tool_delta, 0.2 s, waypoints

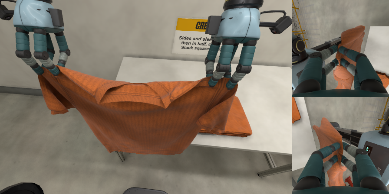R 167 210 213, -5 88 -47, -9 -47 -88, 0, tips 19 -7 130, 19 7 133, -19 3 131, -19 -12 131. L -230 209 254, -6 88 -47, 9 47 88, 0, tips 17 2 129, 19 -12 132, -19 -9 131, -19 6 129. Base. Head 6 52. Camera 1563, 0 78 62, 100 0 0

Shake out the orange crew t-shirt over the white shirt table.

R500488524501500500501t499530480i500454458m500459462r500542467 L500512524499500500500t501473480i500544464m500542465r500461467 B500500500 E500499
